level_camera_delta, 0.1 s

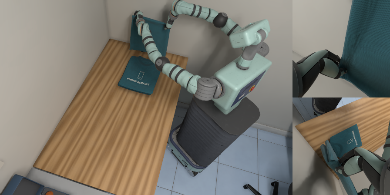R 191 889 1213, -16 63 76, -28 71 -65, 3, tips 13 31 104, 18 47 105, 3 48 105. L -30 889 1286, -44 59 67, -12 71 -70, 2, tips 14 -34 103, 19 -49 105, 3 -48 106. Base. Camera 2061, 4 83 55, 100 -5 0

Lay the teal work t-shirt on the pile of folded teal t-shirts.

R501511499500500500497t504531483i498480489m500490495 L501512504500500500498t503473485i497521490m501511494 B500500500
